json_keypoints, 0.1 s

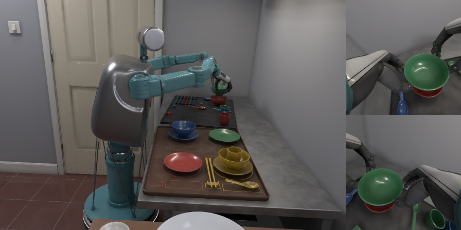R 644 182 134, 3 39 -92, 98 -19 -4, 45, tips 14 17 124, 21 77 126, 4 77 125. L 654 297 134, -3 -39 -92, -100 0 4, 45, tips 14 -17 124, 21 -77 125, 4 -76 125. Base. Camera 86 -1442 553, 14 93 -34, 99 -14 3
{"right": {"points": [639.8, 135.4, 244.7, 611.8, 187.8, 135.4, 675.8, 175.6, 132.7], "thumb": [14.0, 16.7, 124.4], "index": [20.7, 77.1, 125.6], "middle": [4.0, 76.6, 125.3]}, "left": {"points": [658.2, 343.1, 244.8, 622.2, 296.8, 135.3, 686.8, 297.0, 133.0], "thumb": [13.8, -17.0, 124.2], "index": [21.4, -76.9, 125.4], "middle": [4.2, -76.3, 125.1]}, "base": [0.0, 0.0, 0.000]}

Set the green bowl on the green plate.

{"right": {"points": [639.0, 137.8, 245.4, 612.4, 190.2, 136.2, 673.2, 178.8, 133.6], "thumb": [19.8, 18.6, 124.4], "index": [21.3, 74.8, 125.4], "middle": [4.0, 77.2, 125.3]}, "left": {"points": [657.6, 340.1, 245.7, 622.9, 293.4, 136.3, 684.5, 293.4, 134.1], "thumb": [19.8, -19.0, 124.2], "index": [21.8, -75.4, 125.3], "middle": [4.2, -76.2, 125.1]}, "base": [-0.2, 0.0, 0.000]}
